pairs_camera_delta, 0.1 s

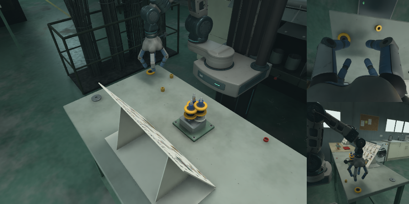R 2 -204 1107, 7 76 65, -3 65 -76, 67, tips 0 -43 157, 43 0 157, 0 43 157, -44 0 158. Base. Camera 1503, -6 -76 -65

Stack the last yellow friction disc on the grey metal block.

position x=-14 y=+0 z=+49 rotation rx=+0.0 ry=-1.5 rz=-0.6 grip=+1 thumb thumb_x=+0 thumb_y=-1 thumb_z=+0 index index_x=+1 index_y=+0 index_z=+0 middle middle_x=+0 middle_y=+0 middle_z=+0 ring ring_x=+0 ring_y=+0 ring_z=+0 | base forward=+0 left=+0 turn_left=+0.0
